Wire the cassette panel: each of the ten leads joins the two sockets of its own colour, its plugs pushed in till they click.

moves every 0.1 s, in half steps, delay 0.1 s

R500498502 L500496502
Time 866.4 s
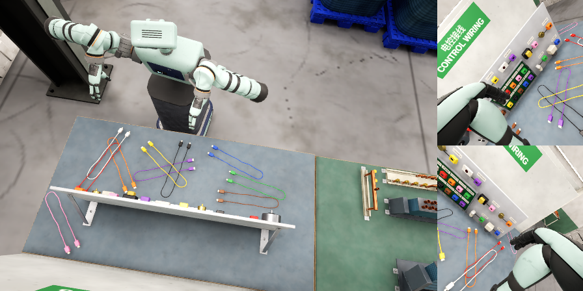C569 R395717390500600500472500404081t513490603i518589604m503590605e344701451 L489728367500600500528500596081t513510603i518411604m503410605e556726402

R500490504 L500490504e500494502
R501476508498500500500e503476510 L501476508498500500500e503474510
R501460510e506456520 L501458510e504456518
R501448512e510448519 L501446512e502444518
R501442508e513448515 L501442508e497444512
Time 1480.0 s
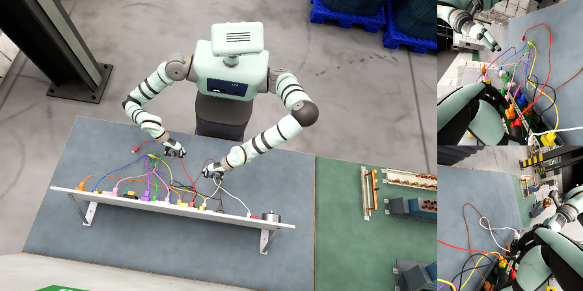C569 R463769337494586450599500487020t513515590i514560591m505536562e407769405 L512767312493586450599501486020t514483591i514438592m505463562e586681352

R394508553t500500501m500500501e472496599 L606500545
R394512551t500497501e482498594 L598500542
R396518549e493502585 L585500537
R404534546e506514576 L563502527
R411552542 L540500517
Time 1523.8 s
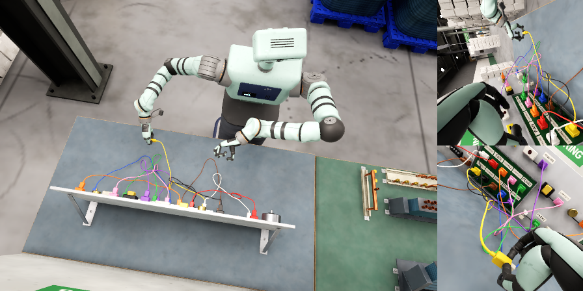C569 R431801370512597480498480402002t514528591i515548593m506538553e452772468 L520758332475563427597512478017t514481590i514440591m505463562e616696340

R570410478476458500500e491496493 L493542531528524528500t500501500i500502500
R574410474476458496500 L492540527530526528500t500502501i499497502
R576414471475458494500 L490538523530526528500
R579430467475458492500 L487532515530526528500i500498500
R587450460477458490500 L484528505532526525500
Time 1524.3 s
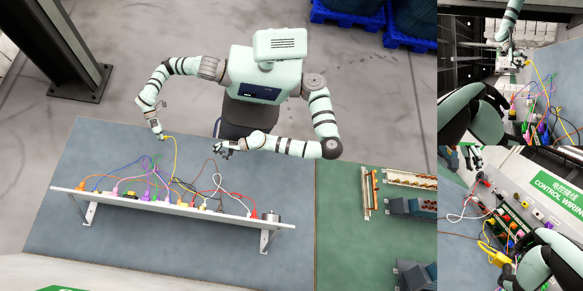C569 R449780363523591466530460413002t514529591i515548593m506538553e449770465 L516768339447569452584541466018t514482591i514439592m505463562e625719335

R594474452479458488500 L486522495530524522500
R600492445479458486500e505548421 L487518491528520518500
R604502443481460484500e515554412 L490512495519514514500
R606504443482460481500 L494506499513508509500
R605504441484458479500 L500500500506504505500
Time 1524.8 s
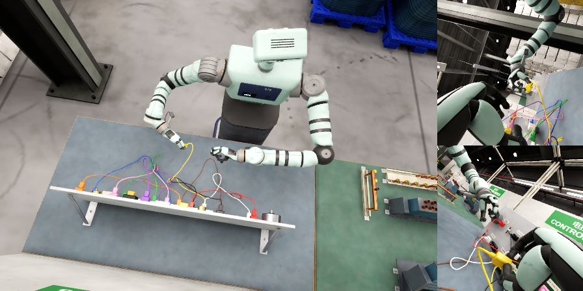C569 R477777349548580463553440440002t514529591i515548593m506538553e448779447 L511774338429567480569563464019t513482591i514439591m505463562e630744337

R603506441486458479500
R598506445488462481500
R588504450492466483500
R565500464495476486500
R540498480497486492500
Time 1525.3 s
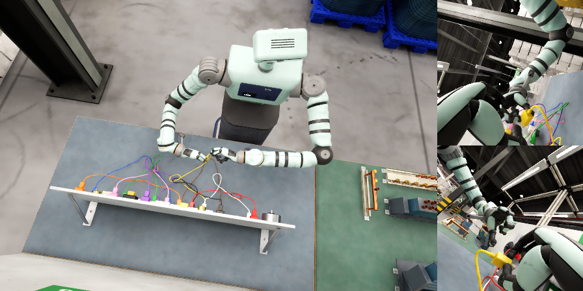C569 R503778335572565477557425467002t514529591i515548593m506538553e456788421 L511774338427566482568564464019t513482591i514439591m505463562e630746338

R521498492500492496500
hold
hold
hold
L498502500498500500500
L494506499496500502500t500496499i500503499m500500499
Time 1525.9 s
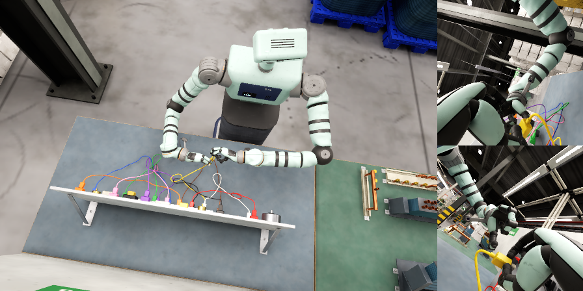C569 R506779333575563481557423470002t514529591i515548593m506538553e458789415 L511774338427566482568564464019t513482591i514439591m505463562e630746338

L490510497494500504500t500499500i500501501m500501500
L488512497493498507500t501495499i501504499m500500499
L488514497493498507500t500501500i500500501m500500501
L488516497493498507500t500499500i500502500
L490512497494498504500t500498501i500504501
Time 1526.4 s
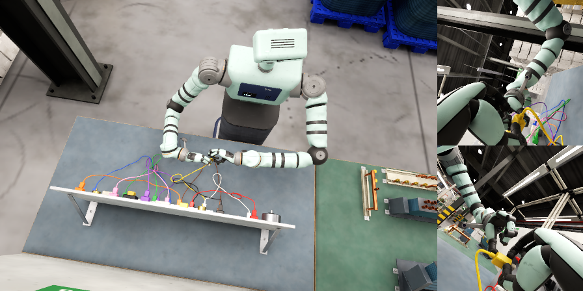C569 R506779333575563481557423470002t514529591i515548593m506538553e458789415 L507778337425562477565565461015t514480590i514442591m505463562e627756340

L494506499496500502500t501496500
Rt504521487 L498502500498500502500t501496500i501505500
Lt500501500i500505500
Li501505500
Li501505500
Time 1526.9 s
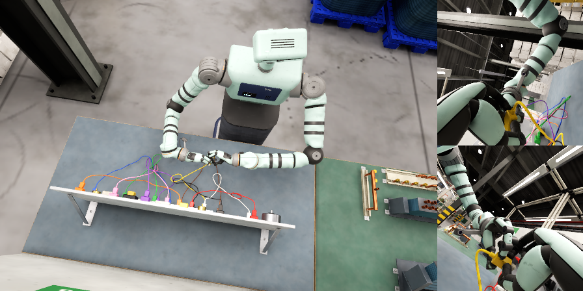C569 R506779333575563481557423470002t514528591i515548593m506538553e458789415 L505780336424560476564565460009t514477591i515447592m505463563e626758341

Lt501497499i501503498m500500499
Lt501487495i502510493m500500497
Lt502480490i503516488
Lt503479489i504519487m500500497
Rt503516490i504483487 Lt503478488i504521486m500500497
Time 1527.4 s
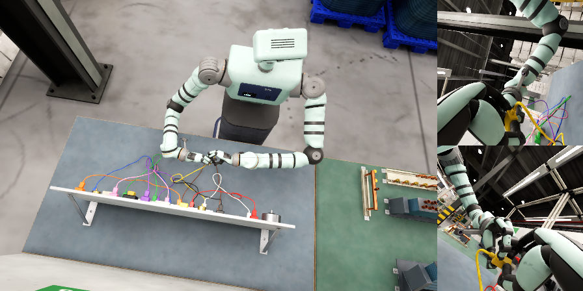C569 R506779333575563481557423470002t514528591i516548593m506538553e458789415 L505780336424560476564565460007t514476590i516450591m505463561e626758341

Rt501506497i501493496
Rt500499500i500501500 Li505521485m500500497
Rt500499500 Li505521484
Rt500498500i500502500
Rt500497500i500503500 Lt502478486m500500498
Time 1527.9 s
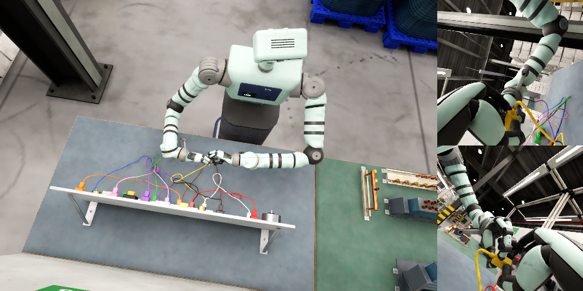C569 R506779333575563481557423470004t513527591i515549593m506538553e458789415 L505780336424560476564565460006t515476591i515450592m505463556e626758341

Rt500494500i499507499m500500502
Rt500491500i499509499m500499505
Rt500495500m500498506 Lm500499498
Rt501498500m500499506
Rt501501500m500500505
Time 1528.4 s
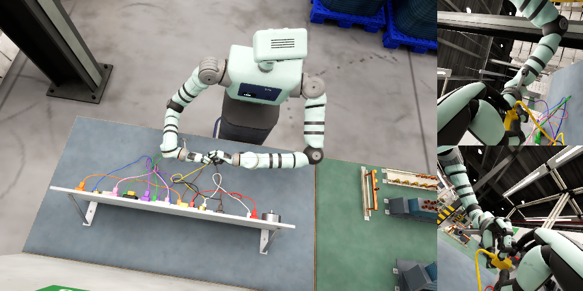C569 R506779333575563481557423470016t513519591i514558592m506536557e458789415 L505780336424560476564565460006t515476591i515450592m505463554e626758341

hold
hold
R496492502
R488488501m500500501
R478480502498500504500
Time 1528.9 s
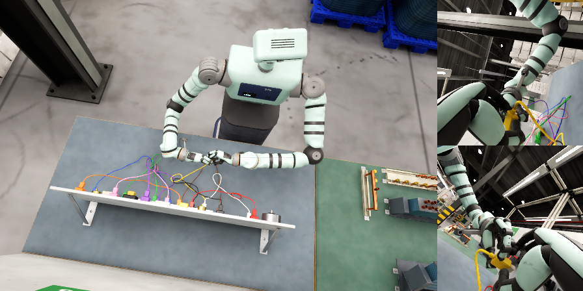C569 R506778333575563481557423470015t514520591i514559592m505536562e458789415 L505780336424560476564565460007t515475592i515450592m505462553e626758341

R468474505495500508500
R465474509490500519500
R463478511487500531500
R461482513483500542500
R463482517480500548500e466466507
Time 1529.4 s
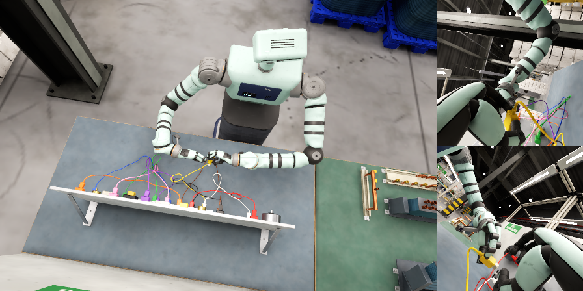C569 R496773334565572476567430475015t514520591i514559592m505536562e451783416 L505780336424560476564565460007t515475592i515450592m505462553e626758341

R463484517480500550500
R463486517480500550500
R463486517482500552500
R465486515484500552500
R467488515486500549500
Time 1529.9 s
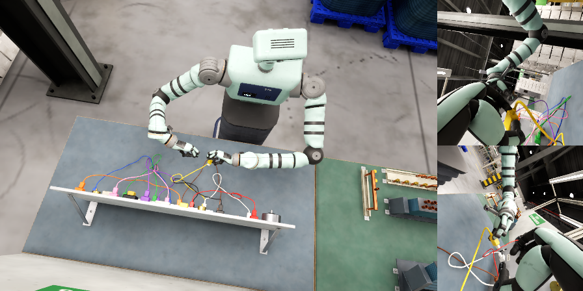C569 R484770337526588460593465485015t514520591i514559592m505536563e441772419 L505780336424560476564565460007t515475592i515450592m505462553e626758341

R469490515488500545500
R477490512491500533500
R487492507494500521500 Lt501478486
hold
R500496502500500502500
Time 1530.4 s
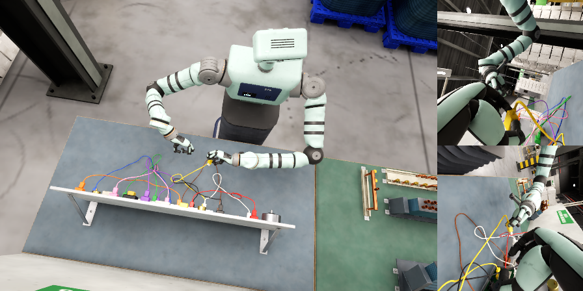C569 R475768340494587450599499487015t514520591i514559592m505536563e436764423 L505780336424560476564565460007t515475592i515450592m505462553e626758341

hold
hold
B500499500
B500491500
R502498502 B501477500
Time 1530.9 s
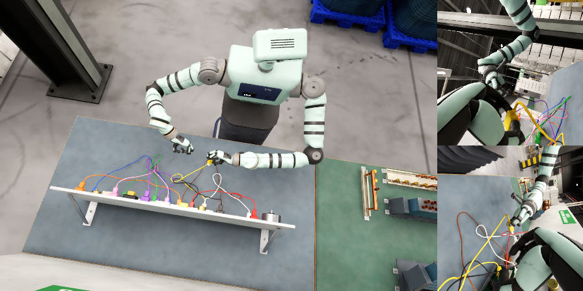C569 R475768340494587451599500487015t514520591i514559592m505536563e436764423 L505780336424560476564565460007t515475592i515450592m505462553e626758341

B502463500
B502452500
B502447500
B502448500
B502455500
